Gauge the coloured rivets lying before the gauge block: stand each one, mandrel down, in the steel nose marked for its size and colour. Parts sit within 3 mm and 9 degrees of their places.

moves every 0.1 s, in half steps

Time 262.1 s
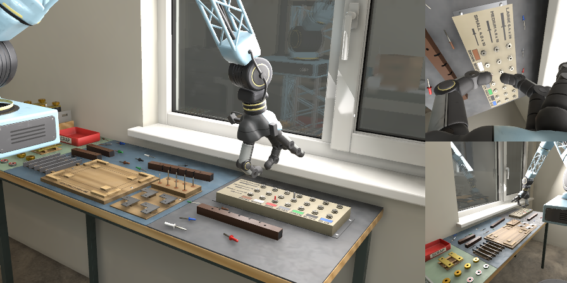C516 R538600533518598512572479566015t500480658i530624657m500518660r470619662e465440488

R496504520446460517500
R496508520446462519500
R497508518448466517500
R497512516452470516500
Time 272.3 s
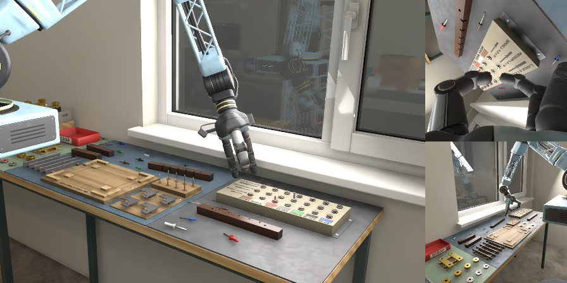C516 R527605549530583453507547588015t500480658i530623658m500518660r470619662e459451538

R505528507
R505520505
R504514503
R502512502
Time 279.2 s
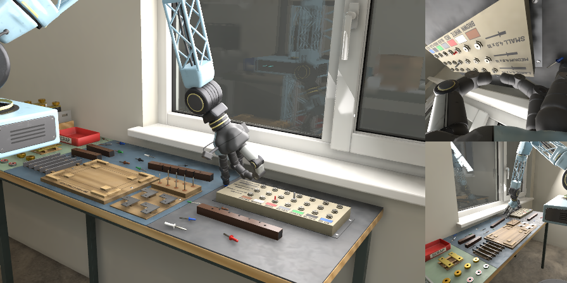C516 R534612551555583491460536584015t500480658i530625657m500518660r470625657e459448534

hold
hold
hold
R500486500
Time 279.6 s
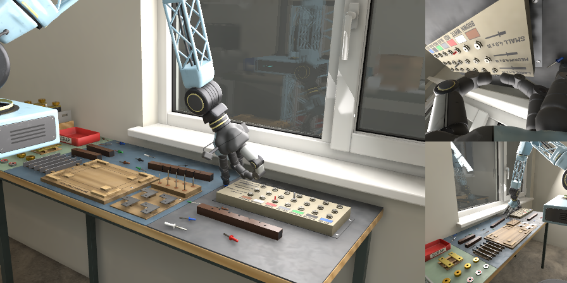C516 R534612551556583491460536584015t500480658i530625657m500518660r470625657e460448533

R502470498
R516472489
R528490481
R526508482
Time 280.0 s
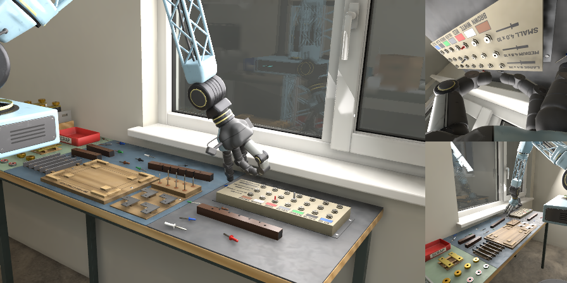C516 R538608548556582490460537584015t500480658i530625657m500518660r470625657e458445533

R509516494
R500514500
R498510498
R488506490
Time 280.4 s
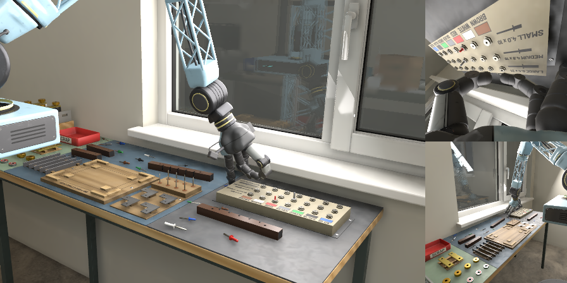C516 R538611548556582490461537584015t500480658i530625656m500518660r470625657e460447532

R475502481
R468500476
R470500474
R472500477
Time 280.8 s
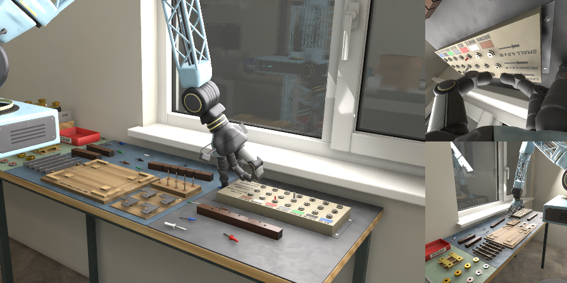C516 R532611543556582490461537584015t500480658i530625656m500518660r470625657e460446529

R473500479
R482498485
R493494493
R499486494
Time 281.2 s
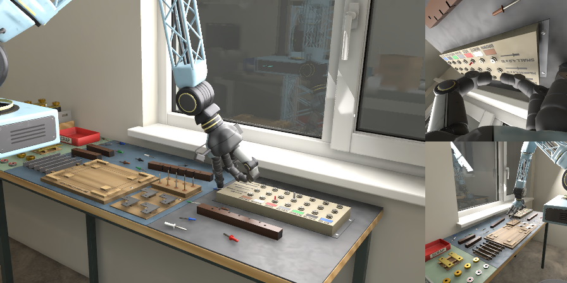C516 R529610541557582490461537584015t500480658i530625657m500518660r470625657e460444526

R498480489
R500470488
R506466489
R508464491
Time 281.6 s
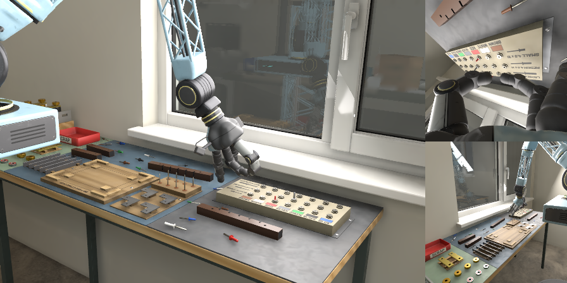C516 R530605539557582490461537584015t500480658i530625657m500518660r470625657e456440524

R508466491
R503478494
hold
R500500500
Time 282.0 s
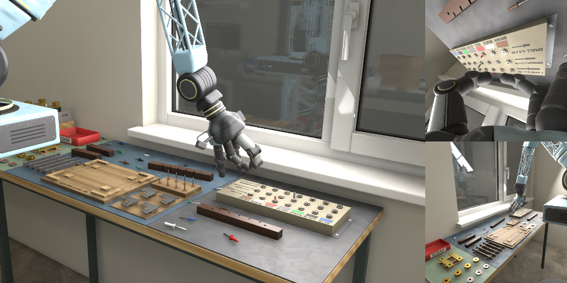C516 R531600537556582490460538584015t500480658i530625657m500518660r470625657e453436523

hold
hold
R494510491
R489520482
R486528477
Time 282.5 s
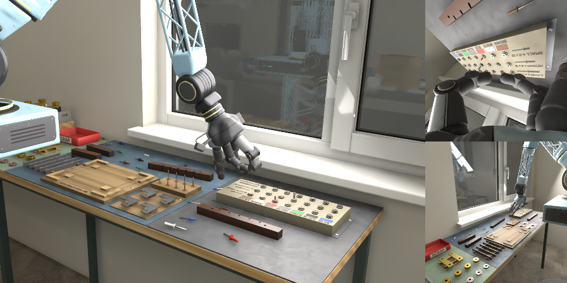C516 R530602536556582490461538584015t500480658i530625657m500518660r470625657e455437522

R489528482
R493530493
R499530506
R501528514
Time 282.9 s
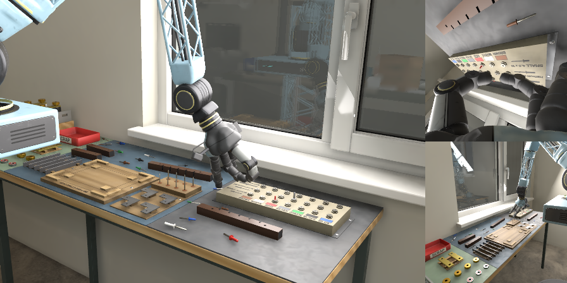C516 R528608534557582490461538584015t500480658i530625657m500518660r470625657e460441521

R501522514
R500512510
R498504512
R493500515
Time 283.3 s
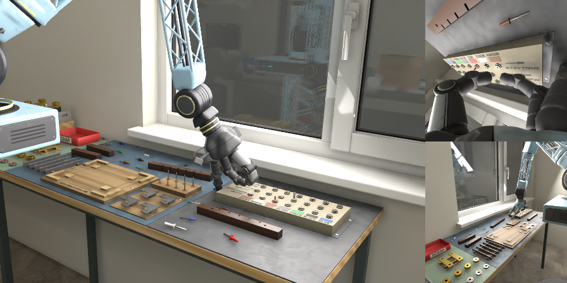C516 R528611536557582490461538584015t500480658i530625657m500518660r470625657e461444523

R491500515
R492500513
R494500509
R497500508
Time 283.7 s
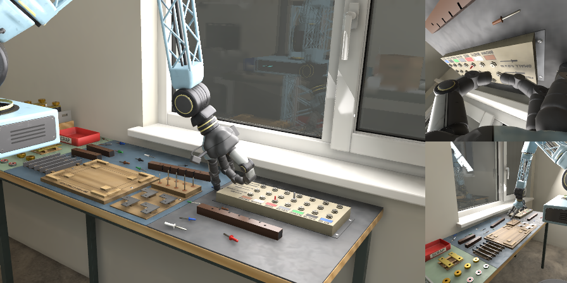C516 R527611539557582490461538584015t500480658i530625657m500518660r470625657e461444525

R497498504
R499488494
R499478486
R492468488
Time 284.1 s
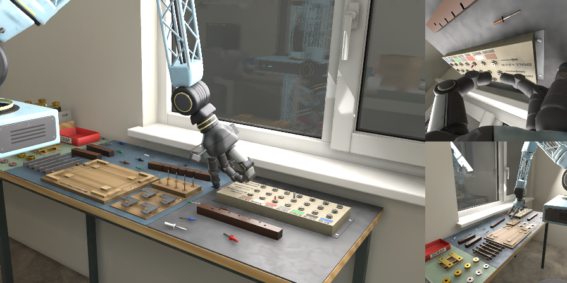C516 R526609538556582490460538584015t500480658i530625657m500518660r470625657e459442524

R486464498
R481464503
R482466501
R488478500
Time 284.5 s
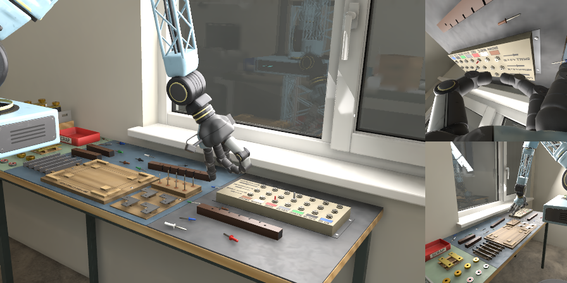C516 R523602538557582490460538584015t500480658i530625657m500518660r470625657e453436523

hold
hold
hold
hold
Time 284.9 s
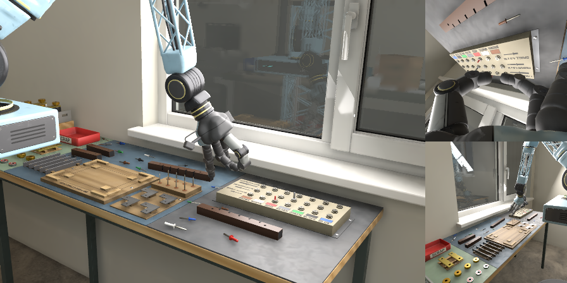C516 R523601538557582490461538584015t500480658i530625657m500518660r470625657e452435523

R507518493
R515536486
R514544492
R507534505
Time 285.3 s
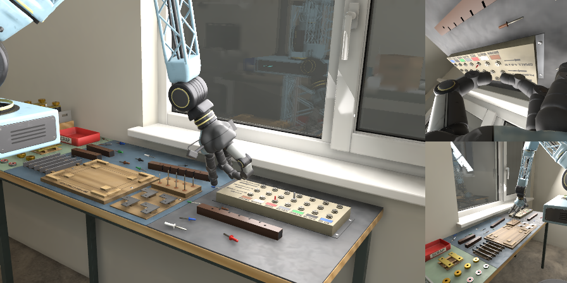C516 R525608537556582490460538584015t500480658i530625657m500518660r470625657e457440523

R502526513
R502522513
R504514513
R501504514
